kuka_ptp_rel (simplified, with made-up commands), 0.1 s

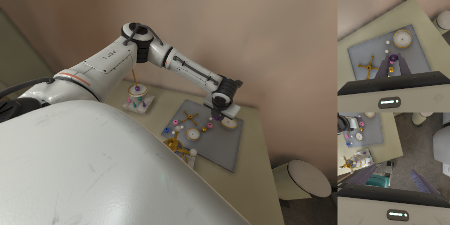R joints 157 38 -115 101 -37 102 -123, 325 -182 473, 0 0 -100, 0 -100 0, 128. L joints 97 31 -113 100 65 -63 82, 564 133 110, 44 1 -90, 4 -100 0, 30. Torso joints 356. Base. Head 45 49. Camera 126 55 562, 47 46 -75, 70 -71 0

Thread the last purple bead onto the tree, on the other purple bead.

L: PTP_REL {A1 1.61, A2 3.82, A3 -0.19, A4 2.85, A5 0.48, A6 -0.63, A7 -1.00}
L: GRIP(23.8)
